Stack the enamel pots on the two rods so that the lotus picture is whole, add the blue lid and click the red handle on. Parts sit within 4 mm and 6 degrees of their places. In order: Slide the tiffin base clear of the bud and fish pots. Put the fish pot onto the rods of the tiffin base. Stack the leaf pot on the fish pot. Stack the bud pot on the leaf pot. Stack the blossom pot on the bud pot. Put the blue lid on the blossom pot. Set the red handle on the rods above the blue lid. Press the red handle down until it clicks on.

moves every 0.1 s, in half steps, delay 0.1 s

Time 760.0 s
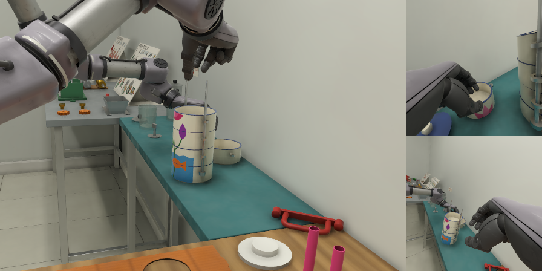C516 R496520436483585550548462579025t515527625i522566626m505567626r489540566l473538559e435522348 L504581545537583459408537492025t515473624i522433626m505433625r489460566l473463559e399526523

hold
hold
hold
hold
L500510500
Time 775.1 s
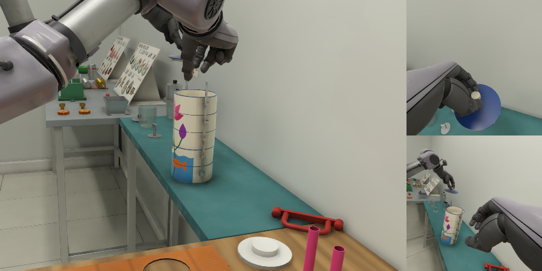C516 R496520436483585550548462579025t515527625i522566626m505567626r489540566l473538559e435522348 L488520553546588486451512414016t515469624i522439625m505438624r488457556l472460550e400531503

hold
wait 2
B499497500
B497487500
B494472500
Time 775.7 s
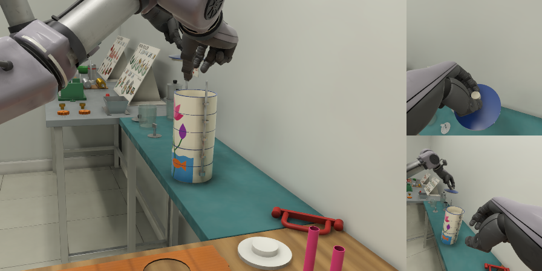C516 R496520436483585550548462579025t515527625i522566626m505567626r489540566l473538559e435522347 L488520552546588486450512414016t515469624i522439625m505438624r488457556l472460550e400531502

B491458500
B489449499
B487443499
B487442500
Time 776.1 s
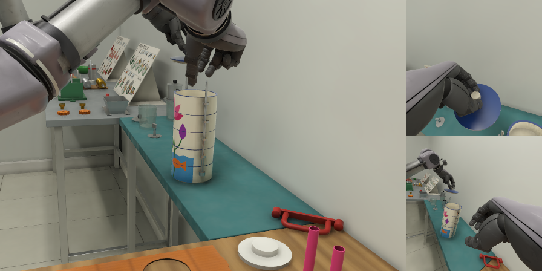C516 R499520420483585550548462579025t515527625i522566626m505567626r489540566l473538559e437522331 L491520536546588485450512414016t515469624i522439625m505438624r488457556l472460550e403531486

B488445500
B490454500
B492465500
Lt503485495 B495478500
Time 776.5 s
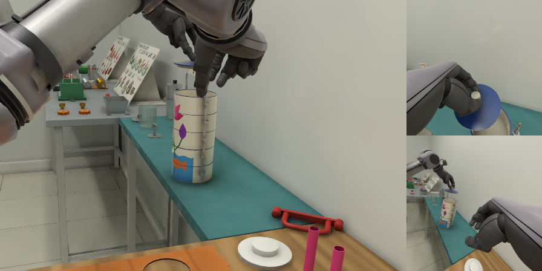C516 R502520396483585550548462579025t515527625i522566626m505567626r489540566l473538559e441522307 L495520512546588485450512414016t515469624i522439625m505438624r488457556l472460550e407531463

hold
hold
hold
hold
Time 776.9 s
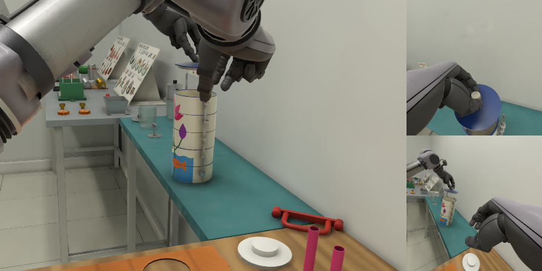C516 R503520390483585550548462579025t515527625i522566626m505567626r489540566l473538559e442522302 L496520507546588486450512414016t516469624i522439626m505438624r488457556l472460550e407531457

hold
hold
hold
hold
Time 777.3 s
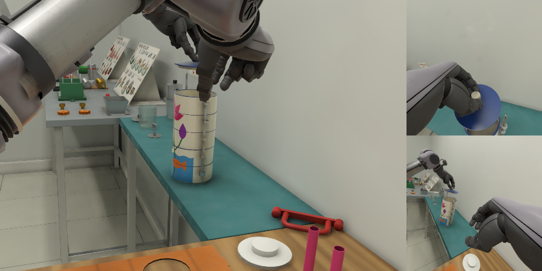C516 R503520391483585550548462579025t515527625i522566626m505567626r489540566l473538559e442522302 L496520507546588486450512414016t516469624i522439626m505438624r488457556l472460550e407531457

L500504500
L500512500501500498500
L499524497
L499536497501500498500
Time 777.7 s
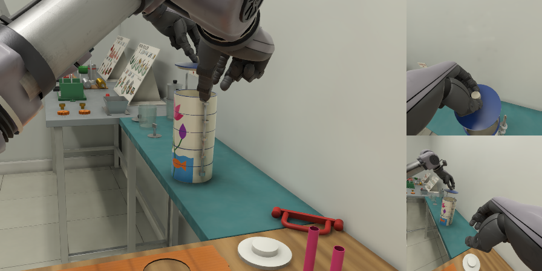C516 R503520391483585550548462579025t515527625i522566626m505567626r489540566l473538559e442522302 L496522507546588486450513414016t516469624i522439626m505438624r488457556l472460550e406532456

L499546497
L498550499501500498500
L500546500
L500542500
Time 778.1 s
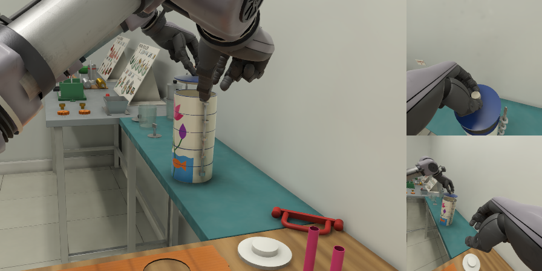C516 R503520391483585550548462579025t515527625i522566626m505567626r489540566l473538559e442522302 L496530506547587486450513414016t516469624i522439626m505438624r488457556l472460550e401533454

L500528500
L500520500
L500510500
L500506500
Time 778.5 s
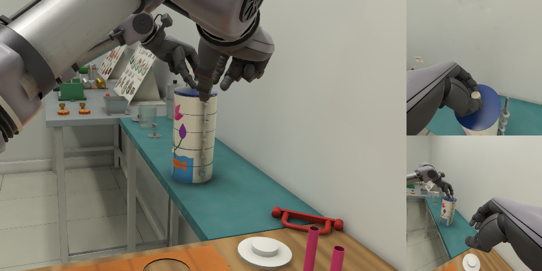C516 R503520391483585550548462579025t515527625i522566626m505567626r489540566l473538559e442522302 L496537506547587486450514414016t516469624i522439626m505438624r488457556l472460550e398534453

hold
L500502500
hold
hold
Lt500492498i500505498m500503499
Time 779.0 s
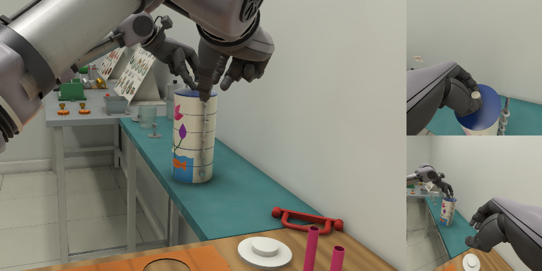C516 R503520391483585550548462579025t515527625i522566626m505567626r489540566l473538559e442522302 L496537506547587487450514414017t516470624i522438626m505437625r488457556l472460550e398534452

Lt499500500i500501500m500501500
Lt500501500i500499500m500499500
Lt500501500
Lt500501500i500499500m500499500
Lt500501500i500499500m500498500
L500502500t500505500i500496500m500495500
Li500496500m500495500
